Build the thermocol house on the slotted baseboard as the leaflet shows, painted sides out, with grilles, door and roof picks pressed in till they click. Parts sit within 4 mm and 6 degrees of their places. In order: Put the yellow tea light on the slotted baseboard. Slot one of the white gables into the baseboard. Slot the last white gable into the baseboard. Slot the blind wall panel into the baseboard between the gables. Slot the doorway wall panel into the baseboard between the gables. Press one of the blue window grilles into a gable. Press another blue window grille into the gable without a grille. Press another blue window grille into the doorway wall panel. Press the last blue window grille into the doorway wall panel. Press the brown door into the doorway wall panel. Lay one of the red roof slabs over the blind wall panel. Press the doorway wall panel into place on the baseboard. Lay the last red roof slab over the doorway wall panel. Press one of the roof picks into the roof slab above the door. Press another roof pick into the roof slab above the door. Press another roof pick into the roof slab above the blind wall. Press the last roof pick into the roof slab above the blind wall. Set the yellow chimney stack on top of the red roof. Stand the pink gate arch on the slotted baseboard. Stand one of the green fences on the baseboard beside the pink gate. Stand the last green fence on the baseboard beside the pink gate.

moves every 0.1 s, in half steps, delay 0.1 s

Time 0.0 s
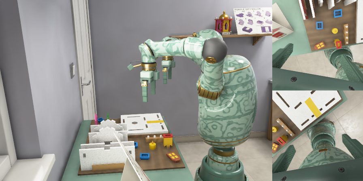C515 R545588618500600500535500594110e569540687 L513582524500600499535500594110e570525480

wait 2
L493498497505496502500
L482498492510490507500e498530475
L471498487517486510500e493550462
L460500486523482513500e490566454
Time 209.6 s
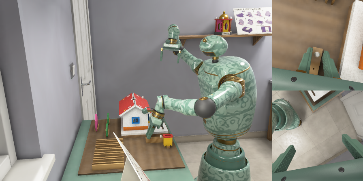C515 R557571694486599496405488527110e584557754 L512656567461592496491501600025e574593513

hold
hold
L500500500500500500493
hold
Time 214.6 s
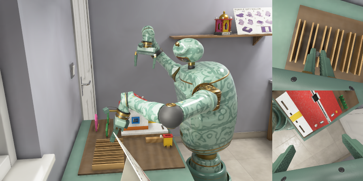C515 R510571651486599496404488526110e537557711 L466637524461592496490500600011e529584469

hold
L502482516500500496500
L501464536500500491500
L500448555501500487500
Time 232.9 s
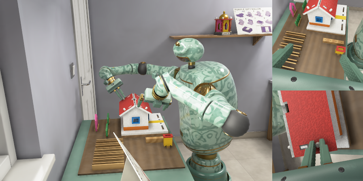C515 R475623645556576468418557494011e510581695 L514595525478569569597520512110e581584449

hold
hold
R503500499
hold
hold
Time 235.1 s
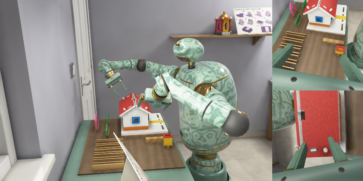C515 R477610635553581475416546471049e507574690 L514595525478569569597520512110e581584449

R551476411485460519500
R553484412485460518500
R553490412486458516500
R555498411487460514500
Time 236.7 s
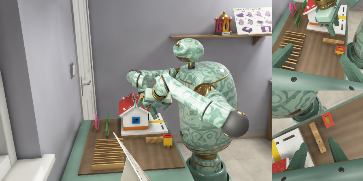C515 R526628562536593502495504400049e495585633 L514595525478569568597520512110e581584449

R548566451497476503500
R537562471497484503500
R525552487
R514534498
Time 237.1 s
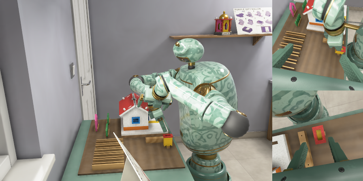C515 R534640555534594504507502400049e497590624 L514595525478569569597520512110e581584449

hold
R500502500
hold
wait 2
R507516499497500501500
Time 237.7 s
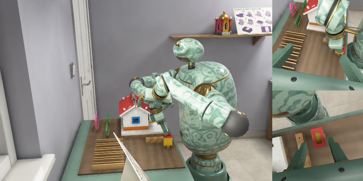C515 R535643555534594504507501400049e498593623 L514595525478569569597520512110e581584449

R512534497497500503500
R513536499
R513530501
R508518501
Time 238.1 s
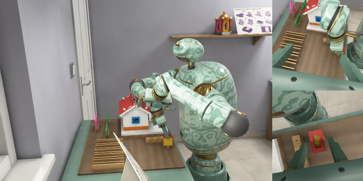C515 R537649554533594502507500400049e498598623 L514595525478569569597520512110e581584449

hold
hold
R500498500498500499497
hold
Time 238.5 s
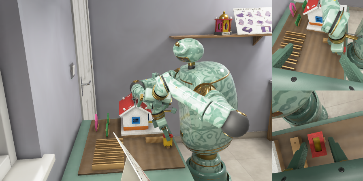C515 R538651554533594502507500400047e498598623 L514595525478569569597520512110e581584449

R502500501500500500497
hold
R502500501500500500497
hold
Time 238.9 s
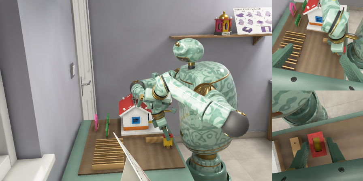C515 R538651554534594502507499400040e498598623 L514595525478569569597520512110e581584449

R500498500500500500497
hold
R500500500500500500497
hold
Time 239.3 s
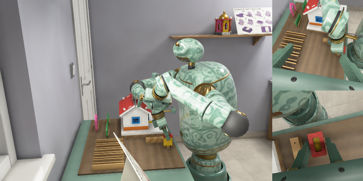C515 R538651554534594502507499400034e498598623 L514595525478569569597520512110e581584449

R502500501500500500497
R502498501
R502498501500500500497
hold
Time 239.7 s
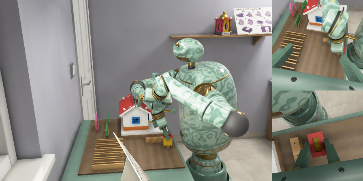C515 R538651554534594502507499400030e498598623 L514595525478569569597520512110e581584449

R500496500
R500478500499500502497
R499454502
R496432509500500500497
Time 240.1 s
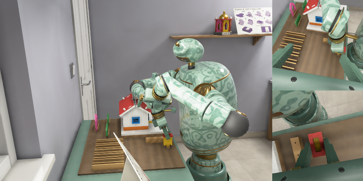C515 R538649554533594502507499400028e498597623 L514595525478569569597520512110e581584449

R489420519e493458516
R477418536500500500497e490456533
R469422550e488454547
R466426557501498498497
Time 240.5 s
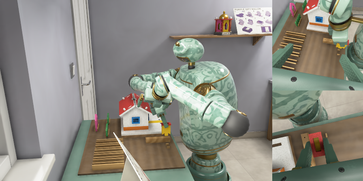C515 R534630560533594501507499400026e495585631 L514595525478569569597520512110e581584449

R462428560
R460430563502500501497
R460432565
R459434567501500498497
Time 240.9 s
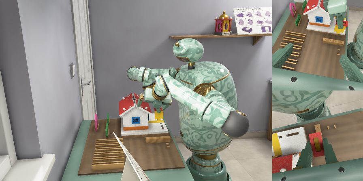C515 R525615573533594502507499400025e495574645 L514595525478569569597520512110e581585449

R456440568
R453444571500498500497
R452448573
R451454574
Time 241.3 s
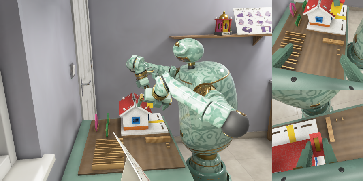C515 R515601588533594501507499400024e498565661 L514595525478569569597520512110e581585449

R449460578503500499497
R448466582
R448474582
R453484571
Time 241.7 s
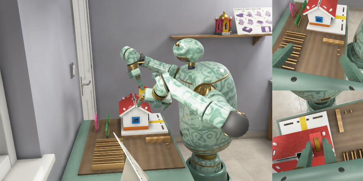C515 R503593606534594502507499400023e504558675 L514595525478569569597520512110e581585449

R459494561
R465510552502500501497
R471524544
R481532527
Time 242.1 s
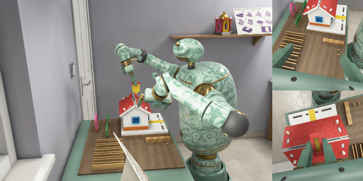C515 R495593619534594502507500400023e508558682 L514595525478569569597520512110e581585449

R494532508
R500522500
hold
hold
